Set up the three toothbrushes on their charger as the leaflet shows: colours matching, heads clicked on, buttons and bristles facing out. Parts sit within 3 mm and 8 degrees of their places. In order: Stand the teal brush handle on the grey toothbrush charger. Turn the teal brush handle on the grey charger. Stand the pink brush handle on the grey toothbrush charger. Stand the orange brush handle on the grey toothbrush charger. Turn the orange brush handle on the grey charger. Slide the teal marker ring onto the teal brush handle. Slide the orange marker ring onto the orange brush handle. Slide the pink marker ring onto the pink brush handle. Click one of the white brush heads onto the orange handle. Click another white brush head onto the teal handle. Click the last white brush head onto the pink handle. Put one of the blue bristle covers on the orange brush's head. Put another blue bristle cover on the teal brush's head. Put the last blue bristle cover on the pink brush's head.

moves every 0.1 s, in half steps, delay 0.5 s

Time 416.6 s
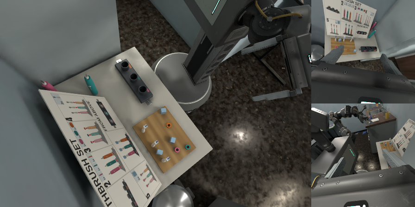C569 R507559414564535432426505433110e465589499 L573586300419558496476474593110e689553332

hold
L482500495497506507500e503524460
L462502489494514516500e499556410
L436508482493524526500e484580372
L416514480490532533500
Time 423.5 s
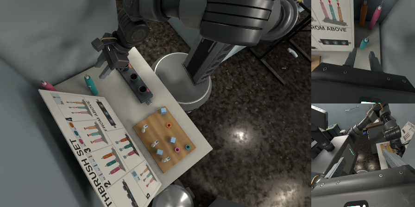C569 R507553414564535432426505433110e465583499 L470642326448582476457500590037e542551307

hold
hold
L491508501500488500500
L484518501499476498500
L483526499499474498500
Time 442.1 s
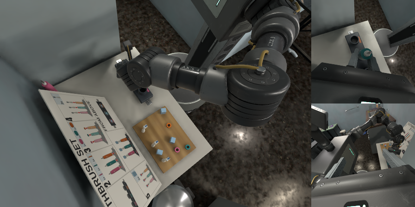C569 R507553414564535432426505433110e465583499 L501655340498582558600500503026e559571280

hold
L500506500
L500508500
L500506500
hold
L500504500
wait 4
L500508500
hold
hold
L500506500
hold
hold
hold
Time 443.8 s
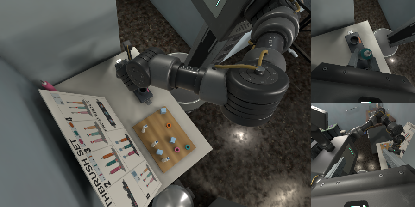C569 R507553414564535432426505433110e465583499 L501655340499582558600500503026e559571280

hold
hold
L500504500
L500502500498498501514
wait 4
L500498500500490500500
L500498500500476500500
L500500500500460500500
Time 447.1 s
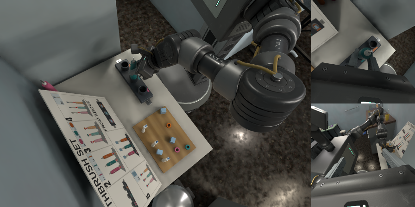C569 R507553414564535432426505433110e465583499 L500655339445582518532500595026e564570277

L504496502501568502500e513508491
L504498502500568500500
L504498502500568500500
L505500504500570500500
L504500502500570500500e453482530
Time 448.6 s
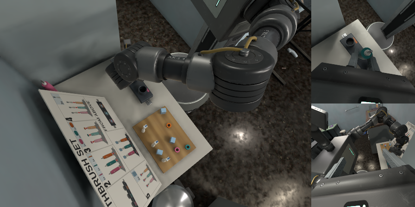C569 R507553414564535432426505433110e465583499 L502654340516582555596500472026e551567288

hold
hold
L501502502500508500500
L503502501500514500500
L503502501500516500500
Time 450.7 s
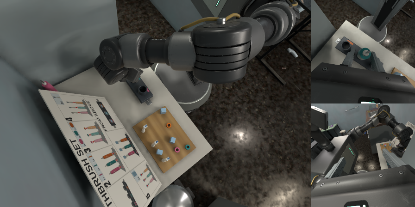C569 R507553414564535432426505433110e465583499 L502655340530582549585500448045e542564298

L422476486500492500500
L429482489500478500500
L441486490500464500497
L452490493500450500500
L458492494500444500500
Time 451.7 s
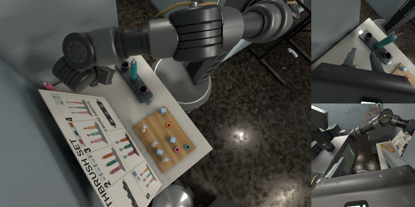C569 R507553414564535432426505433110e465583499 L475644330513582556597500477042e535569305

L466494491501442502500
L467496490501442502500
L467496490501442502500
L467498490500444500500
L466496488500442500500
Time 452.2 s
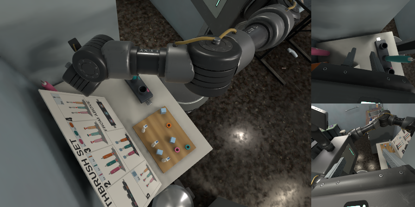C569 R507553414564535432426505433110e465583499 L465642329482581555595500532039e544575292

L466498488501442502497
L468498487501442502500
L470498486498444501500
L470498486498444501500
L468498487500442500500
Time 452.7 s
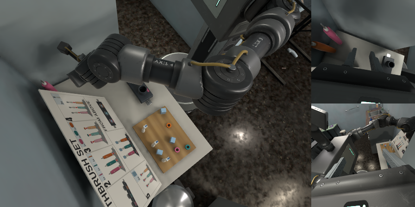C569 R507553414564535432426505433110e465583499 L456641326457581540568500573039e548579287

L467498486500442500500
L467498486498442501500
L465502487498446501500
L465506487498456501500
L468512487500470500500
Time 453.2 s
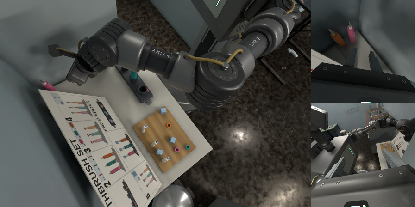C569 R507553414564535432426505433110e465583499 L447641322441581509515500599036e542579292

L470518491
L480518494
L492510495
hold
hold
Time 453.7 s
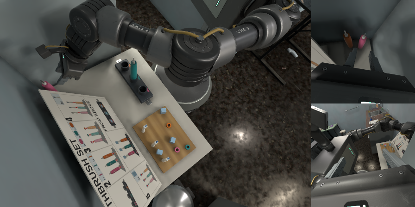C569 R507553414564535432426505433110e465583499 L437642318443580481468500595036e531580307

hold
hold
L491512497
L483528492
L477540491
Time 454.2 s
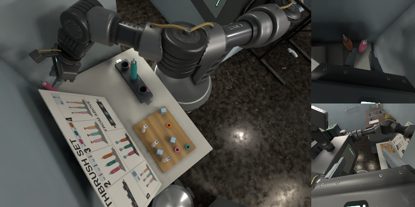C569 R507553414564535432426505433110e465583499 L433645317444580479465500594036e529582310

L476544492
L476538492498498501500
L481532493
L485526495500500500500
L485524495
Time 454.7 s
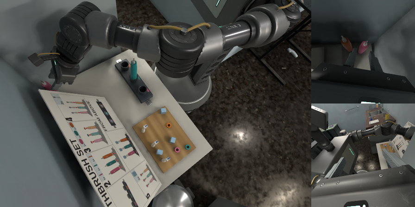C569 R507553414564535432426505433110e465583499 L431649316444580479465500594036e528584311

L492514495
L497504499
hold
L501500502500500500464
hold
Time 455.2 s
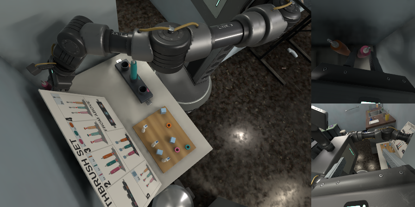C569 R507553414564535432426505433110e465583499 L425659313445580479464500593036e523592320

L500500500
hold
hold
hold
L502496499
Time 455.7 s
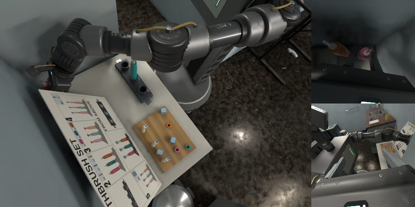C569 R507553414564535432426505433110e465583499 L425660314445580479464500593034e523593320

L502488499
L500476500
L501462502
L501454502
L500458500
L500470500
L500484500
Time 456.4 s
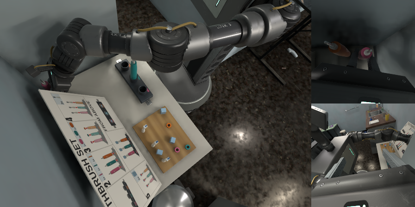C569 R507553414564535432426505433110e465583499 L425658313445580479464500593026e523591320

hold
hold
L517496504500504500500
L538494511500506500500
L563490516501512502500
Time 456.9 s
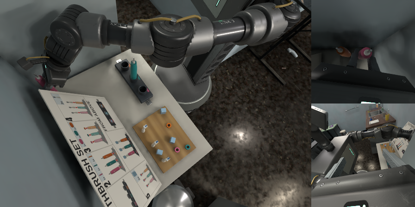C569 R507553414564535432426505433110e465583499 L425649313445580479464500593026e523586320

L585488521500518500500e557478408
L598488522500522500500e566474410
L603490524502524499500e566484417
L604488521501526497500
L605488518501528497500
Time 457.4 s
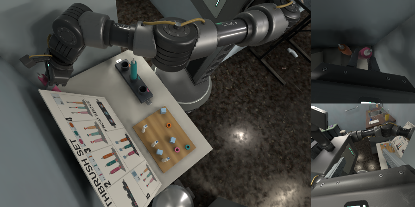C569 R507553414564535432426505433110e465583499 L430648315444580480467500595026e529584309

L605488515502530499500
L605488511502530499500
L604488506501528497500
L605488504501526497500
L605488501501526497500e590494451
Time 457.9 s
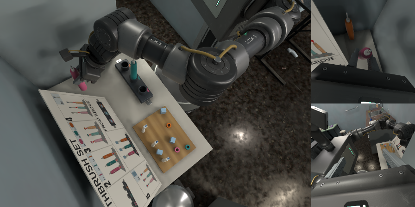C569 R507553414564535432426505433110e465583499 L457644321440580493489501599026e548580287

L605488497500526500500e597498454
L598488494500522500500e591498465
L590492492502518499500
L571498495501514497500
L550506501
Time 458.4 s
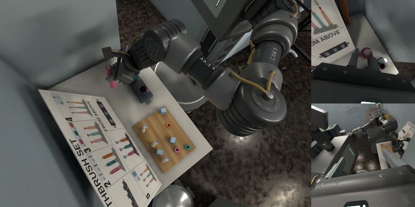C569 R507553414564535432426505433110e465583499 L483641323441580507512500599026e565579274

L532518505
L518524510500502500500
L510516508
hold
hold
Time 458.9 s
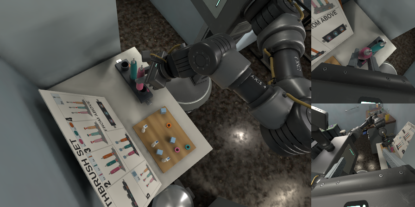C569 R507553414564535432426505433110e465583499 L509639322443580518531500595026e590580264

hold
hold
L491504504
L481508507
L484512505
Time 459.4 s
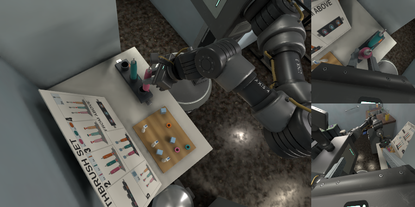C569 R507553414564535432426505433110e465583499 L513643323444580519532500595026e591582264

L492514503
L500514500
L502516499
L500520500
L500524500
L500524500
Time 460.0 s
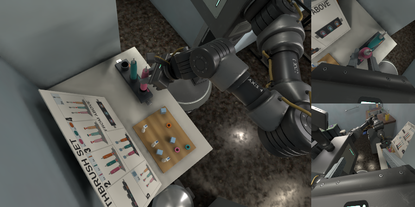C569 R507553414564535432426505433110e465583499 L510645324444581519532500595026e588584264

L500522500
L503520501
L503514501
L500508500
hold
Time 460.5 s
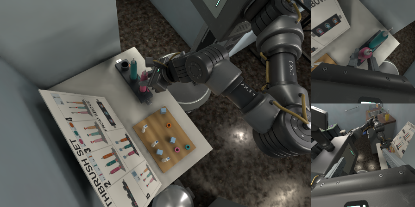C569 R507553414564535432426505433110e465583499 L510651324444581519532500595026e587588264

hold
hold
L500502500
L500504500500500500519
hold
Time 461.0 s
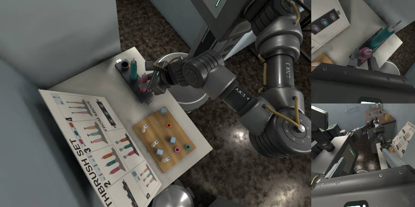C569 R507553414564535432426505433110e465583499 L510655324444580519532500595026e588590264

hold
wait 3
L503496501
L514490496
L525478491
L532464491500496500500
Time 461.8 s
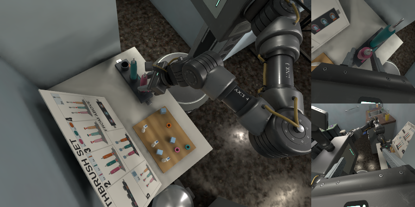C569 R507553414564535432426505433110e465583499 L510655324444580519532500595045e587591264

L532452494500492500500e527458497
L511434498502488503500
L485426503500482504500
L452436507500476504500
L426454507502474506503
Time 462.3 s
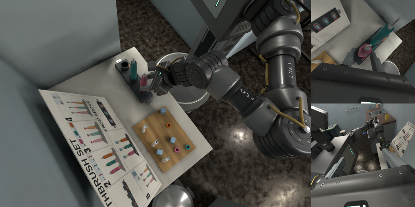C569 R507553414564535432426505433110e465583499 L514652323443580519532500595045e592588263

L413470506500472507500
L412482507500472507504
L409492506501470509500e407478548
L408500505499470510500e410482553
L408506505498470508500
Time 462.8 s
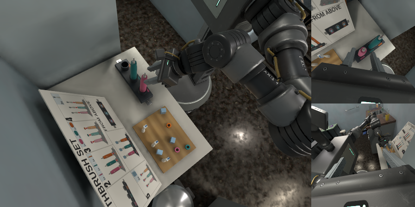C569 R507553414564535432426505433110e465583499 L512636323439578511518500598045e588576265

L410512504498468508504
L410518501497468509500e417486570
L413524499497468509500e422490574
L417528497497470509500e425512572
L420538494495470508503e432530568
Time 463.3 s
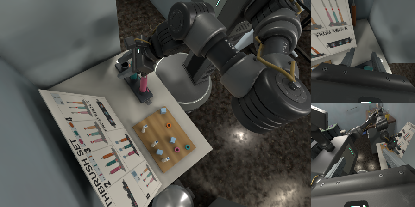C569 R507553414564535432426505433110e465583499 L485632325432573492488500599049e559569280

L425544487495472508500e436540567
L429552482495474508500e446546561
L436554475495476508500
L443554468494478506500
L456548464496484505500
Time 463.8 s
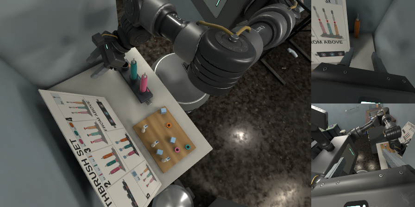C569 R507553414564535432426505433110e465583499 L463637325432568473462500593053e542569296

L466540465499490503500
L473532470
L480524477498500501500
L490514488
hold
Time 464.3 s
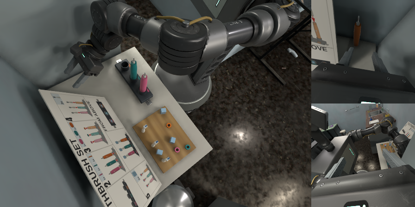C569 R507553414564535432426505433110e465583499 L443651319438562453440500580056e527583313

hold
hold
hold
L499510506500496500500
L498518511500490500500
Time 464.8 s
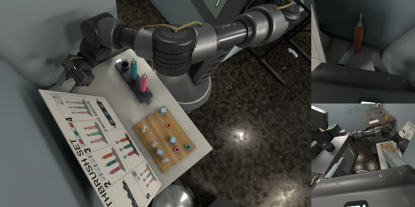C569 R507553414564535432426505433110e465583499 L437657313438561451438500578056e526588314

L494520499500484500500
L488518482500478500500
L489516472500478500500
L489510469500482500500
L489508469500484500500
L489506472500484500500
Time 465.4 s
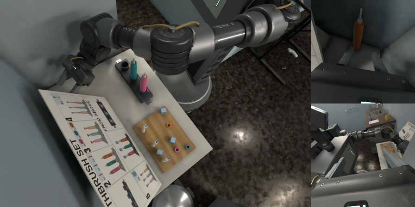C569 R507553414564535432426505433110e465583499 L437660314441561448434500575056e524591319

L490506473500486500500
L490506473500486500500
L491504475500488500500
L494502480498490501500
L497500488498494501500
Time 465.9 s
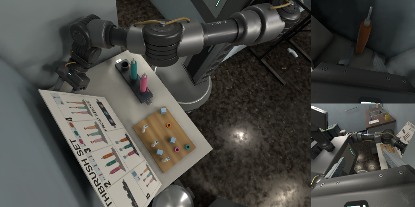C569 R507553414564535432426505433110e465583499 L433664306452562438421500561056e520598329

hold
hold
L500500500500500500460
L499498498500500500460
L500500500500500500460
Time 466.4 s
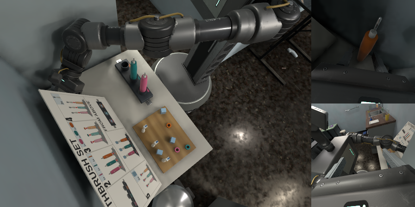C569 R507553414564535432426505433110e465583499 L431665300459562433415500552056e518603339

L500500500500500500460
L500500500500500500468
hold
L501498502500502500500
L498492508500506500500
